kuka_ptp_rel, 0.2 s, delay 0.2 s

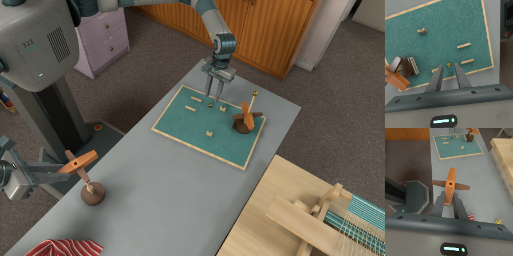R joints 123 81 -116 126 -61 60 -35, 470 -290 237, 17 60 -78, 96 -27 0, 25. L joints 86 55 -91 96 -87 81 -51, 618 344 76, 0 -14 -99, -100 1 0, 36. Torso joints 682. Base. Camera 947 -419 998, -27 51 -82, 84 54 6

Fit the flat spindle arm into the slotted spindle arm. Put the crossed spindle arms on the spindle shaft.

R: PTP_REL {A1 -0.96, A2 0.03, A3 -0.33, A4 0.19, A5 -0.72, A6 -0.94, A7 -0.28}
R: GRIP(14.9)
